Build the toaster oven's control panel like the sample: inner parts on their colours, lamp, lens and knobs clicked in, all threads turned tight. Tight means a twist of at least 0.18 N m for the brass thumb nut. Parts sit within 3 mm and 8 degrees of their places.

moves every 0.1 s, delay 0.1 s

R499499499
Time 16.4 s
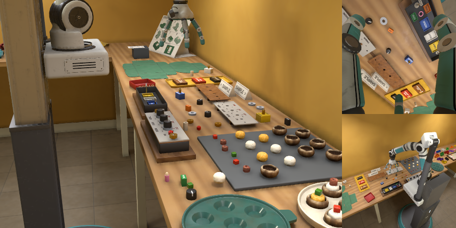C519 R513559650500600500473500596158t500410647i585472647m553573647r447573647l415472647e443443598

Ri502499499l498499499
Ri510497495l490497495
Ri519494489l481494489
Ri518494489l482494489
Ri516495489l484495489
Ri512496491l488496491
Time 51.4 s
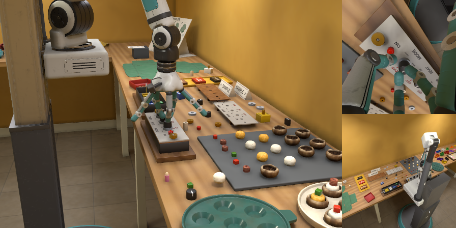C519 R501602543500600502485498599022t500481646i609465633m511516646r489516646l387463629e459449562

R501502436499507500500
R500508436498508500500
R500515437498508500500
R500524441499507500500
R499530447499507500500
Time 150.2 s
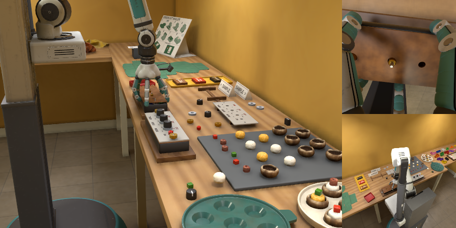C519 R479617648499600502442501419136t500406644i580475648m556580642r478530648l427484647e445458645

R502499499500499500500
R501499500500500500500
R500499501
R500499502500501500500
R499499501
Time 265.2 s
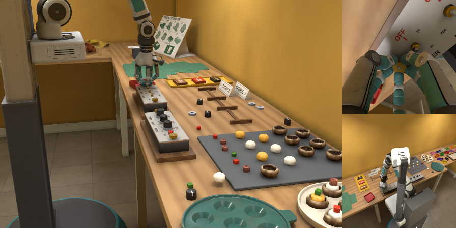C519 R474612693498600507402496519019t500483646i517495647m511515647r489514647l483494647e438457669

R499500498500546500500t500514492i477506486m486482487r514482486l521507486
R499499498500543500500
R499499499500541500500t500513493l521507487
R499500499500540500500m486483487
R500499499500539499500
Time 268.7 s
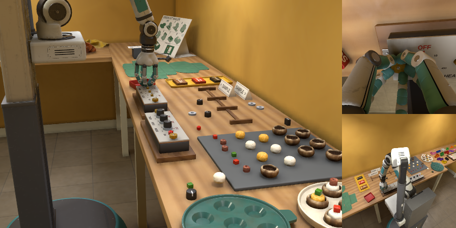C519 R474613693493600502428497430018t500482646i512488646m511511646r497517646l482498647e439459670

R499498501t500506497i494505497m494497497r502492496l510499496
R499498501499502499500t500499500i501500500m500499500r499500500l499500500
Rm499500500
Rt500499500m499501500r498500500l499498500
Rt500499500i501501500r498499500l499498500
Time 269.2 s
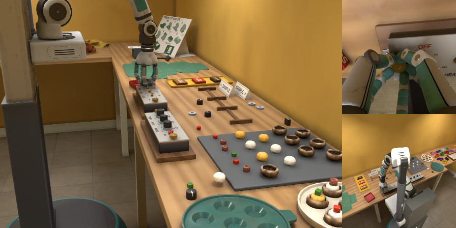C519 R474612693494600501428496431023t500481647i513487646m514512647r498520646l480499647e438458671

R499496499t500498500i502500500m499502499r497500500l498498500
R499492499t500495500i507501500m500505499r493503500l495497500
R499488499t500496500i509502500m500507499r492503500l496496500
R500486499i508504500r492501500l498497500
R500489498i504504500m500503501r494499501l500498500
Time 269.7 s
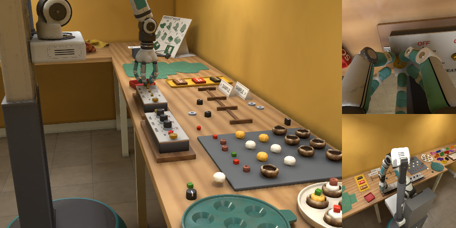C519 R474609693495600501427497432031t500476647i521488646m514518646r491522646l476495647e436457670

R500493498r497498501
Rl500499500
Rr499499500
hold
R499499499
Ri501500500
Rt500490503i513497504m506508503r494508503l487495504
Rt500469506i540488506m518525506r482525506l460487506
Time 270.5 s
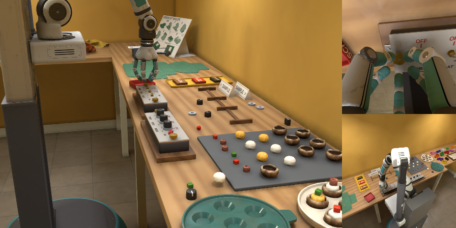C519 R474607693494600501427496432033t500476647i523492646m514520647r486520647l476493647e434455668

Rt500452504i572477493m530542503r470541503l428476493
Rt500447497i571477482m532544497r468543497l429477481
Rt500464494i546485481r478531494l454485480
Rl480493487
Ri511496491m504505497l488496491
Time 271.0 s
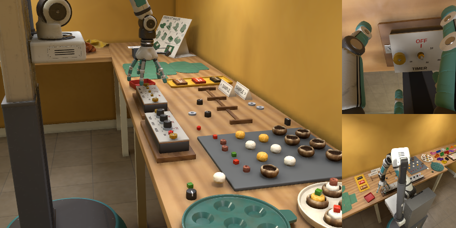C519 R474607693494600501427496432151t500415649i601467639m549567649r451567649l399467639e434455668

hold
Rt500505499i505498495m500500499r500499499
R500499499t500510500m498497500r503496500
R501499500500499500500t500512500m496494500r504493500
R502499501500497500500t500510500m494492500r505492500
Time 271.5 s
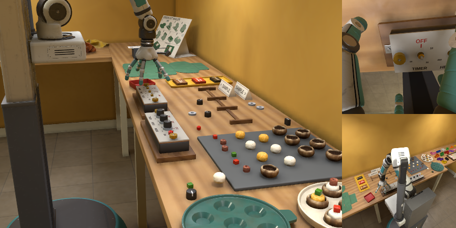C519 R474607693494600501427496432157t500416647i612464630m551571647r449571647l388463630e434455668

R502499501501495500500t500507499m494491499r506492499
R503500502501494500500t500505499m494491499r506492499
R505500502500493500500t500504500m494492500r506492500
R506499504500492499500t500505500m494492500r506492500
R507498505501490499500t500506500m493491500r507491500
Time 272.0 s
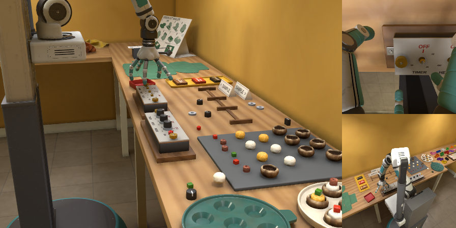C519 R476607695494600501434497425127t500428646i612463629m542558646r458558647l388463629e435456669

R508499505501488500500t500507500m493491500r507491500
R510499506501487500500t500507500m493491500r507491500
R511499507501486499500t500507500m493491500r507491500
R511499508501485499500t500508500m493490500r507490500
R512499509501485499500t500508500m493490499r507490499
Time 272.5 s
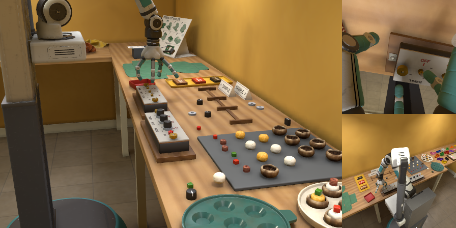C519 R481607698495600501452498412098t500438646i612463629m532544646r468544647l388463629e437458671

R513499509501485500500t500508500m493490494r507490494
R513500508501485500500t500509500m493491491r507490491
R514500509501485499500t500510500m494491489r506491489
R514500509501485499500t500511496m497496494r506492491
R513500509501485499500t500511492m498496495r502497495
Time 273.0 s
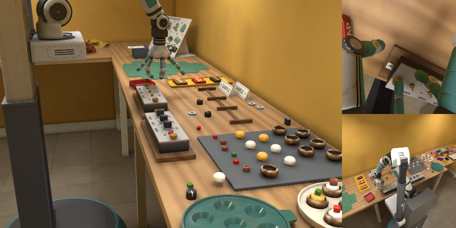C519 R488607704496600501479500402063t500452647i612463629m521529638r479529638l388463629e440461673

R513501508501485500500t500511489m498497498r502498498
R513502509500485500500t500510490m498497498
R514503509500485499500t500504495
R513504509501484499500t500501497
R513503508501484499500t500501499
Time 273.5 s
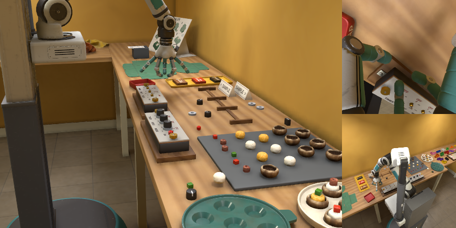C519 R496608709496600500508500400045t500468634i612463629m518524633r483525633l388463629e444466676

R512504507501485499500t500501501r500499500
R511504507501486500500t500501501i499500501m498498499r502497499l501501501
R510504507501487500500t500499500i501500500m499500500r500499500l499500500
R509503506501488499500t500500499i500500501m499499500r500499500
R507503505501489499500t500504497i497501503m498497498r502498498l503501502
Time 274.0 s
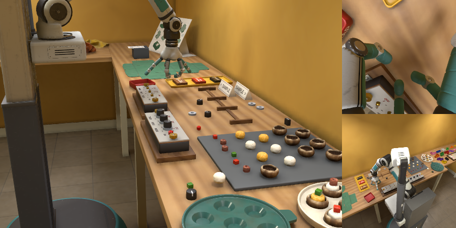C519 R503611714496600500535502406043t500469634i613463629m517523632r484523632l388464629e448471679

R506503504500491499500t500502499i499500500m501501500r499501500l501500500
R505502503500493500500t500501500l498499498
R504502502500494500500l498499498
R504501502501495500500l497499497
R502500501501497500500i500500501l497499497
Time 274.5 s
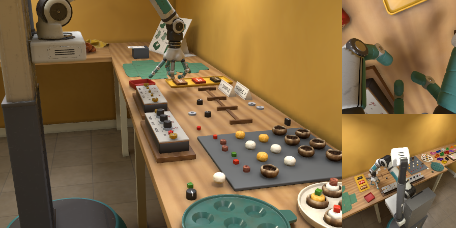C519 R506613717497600500550502413042t500471632i612463629m517524632r483523632l390464632e450474681

R500499499500498500500
R500499499i500500501
hold
hold
Ri501500499
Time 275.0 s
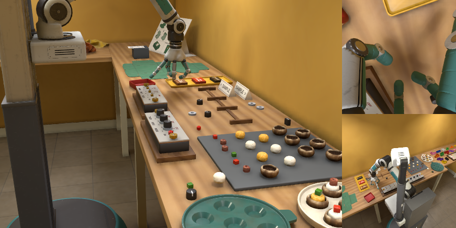C519 R507613717497600500553502415043t500470632i612463630m517524632r483524632l389464631e450475681

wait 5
B501498500
B503491500
B506481500
B510471500
B514462500
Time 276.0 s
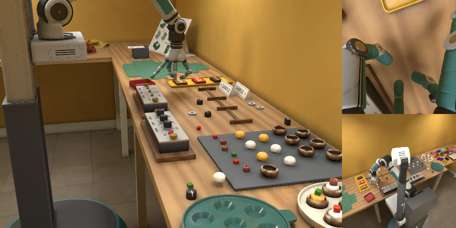C519 R509613715497600500553502415043t500470632i611464631m517524632r482524632l389464631e452475677

R500499498 B516454500
B518448499
B520443499
B521439500
R499499499 B522437500
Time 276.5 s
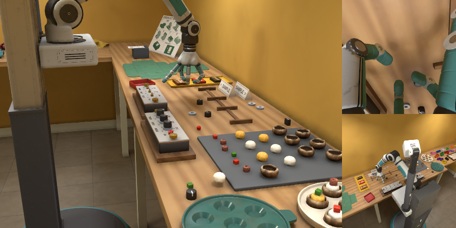C519 R525613692497600500553502415043t500470632i611464631m517524632r482524632l389464631e468475655

B522436500
B522437499
B521439499
B520444500
B518449500
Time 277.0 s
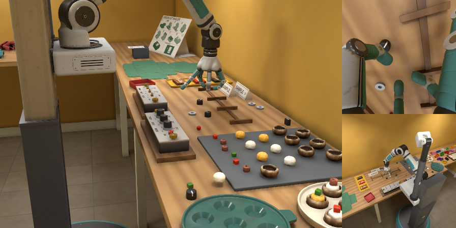C519 R546613662497600500553502415043t500470632i611464631m517524632r482524632l389464631e489475626

B515456500
B512463500
B510472500
B507482500
B503492500
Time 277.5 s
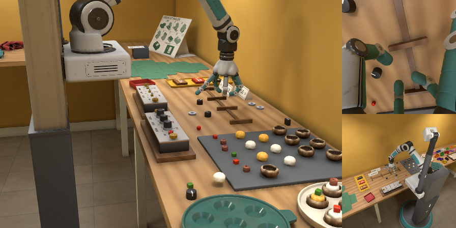C519 R559613642497600500553502415043t500470632i611464631m517524632r482524632l389464631e502475606

hold
hold
hold
hold
hold
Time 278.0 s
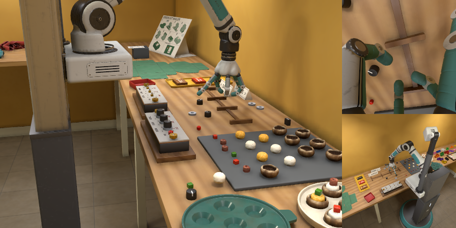C519 R560613641497600500553502415043t500470632i611464631m517524632r482524632l389464631e503475604

hold
hold
R505501503500493500500
R512503508501483499500
R523507517501470499500
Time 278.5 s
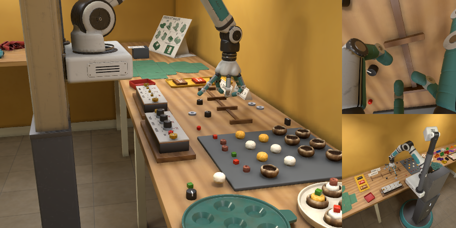C519 R561613641497600500556502417043t500470632i611464631m517524632r482524632l389464631e504476605

R533510525501458499500
R541513530501451499500
R544513531501449498500
R540512529501452498500
R535510526501456498500
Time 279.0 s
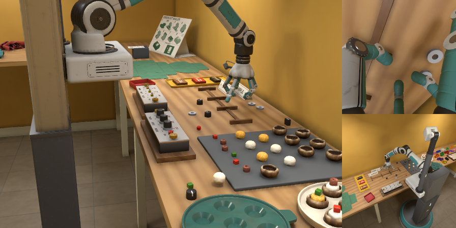C519 R580620655498600500598502480043t500470632i611464631m517524632r482524632l389464631e512495611

R527507519501465499500
R518504512501476499500
R509502506501487499500
R503500502501495499500
hold
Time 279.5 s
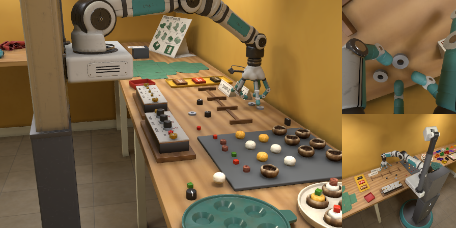C519 R592624665499600500594501535043t500470632i611464631m517524632r482524632l389464631e516516615

hold
R499502499
R499507499
R499513499
R500516499500500499500
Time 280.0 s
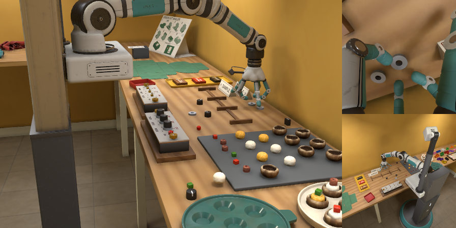C519 R593625665500600500593500536043t500470632i611464631m517524632r482524632l389464631e516517615

R500514498
R499509499t500502500m499499500r501499500
R499504499t500506500m497496500r503496500
hold
Rt500504500m497496500r503496500
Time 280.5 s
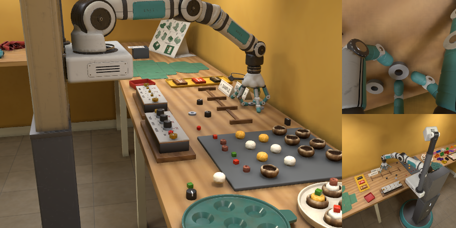C519 R593632665500600500593500536040t500473632i611464631m516523632r483522632l389464631e516522615

Rt500504500m497496500r503497500
Rr503497500
Rt500498501r503497501
Rt500499500m500499500r500500499
Rt500502498i500500499m499498498r501499498l501500500
Rt500505497i497501503m498497497r502498497l504501503
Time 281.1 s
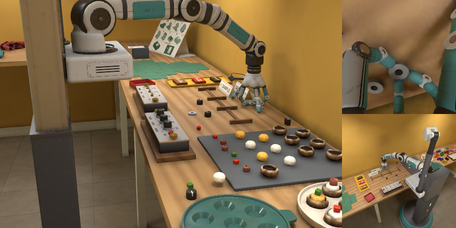C519 R593632665501600500593499536029t500476632i611464631m514518633r487518633l389464631e516522615

Rt500505497i494502505r502497498l506502505
R499498498i493502505m498497498l506502505
R499497499t500504498i493502506l506502505
R499496499i494502505l506502504
R499495499i494502504
